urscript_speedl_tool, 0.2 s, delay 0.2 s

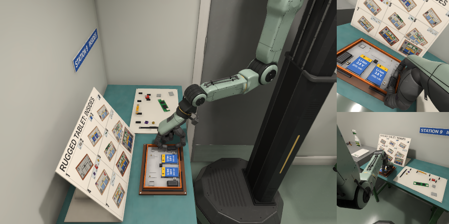R 34 743 711, 17 98 -13, -99 17 1, 19, tips 22 29 129, 23 82 131, 8 53 76, -14 51 68. Camera 761, 2 61 79, 100 -3 0

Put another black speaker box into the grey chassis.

speedl(in_tool([-0.005, 0.002, 0.019, 0.00, 0.00, 0.00]), a=5)
rq_move(245)
set_thumb([0.000, 0.000, 0.000])
set_index([0.000, 0.000, 0.000])
set_middle([0.000, 0.000, 0.000])
set_ring([0.000, 0.000, 0.000])
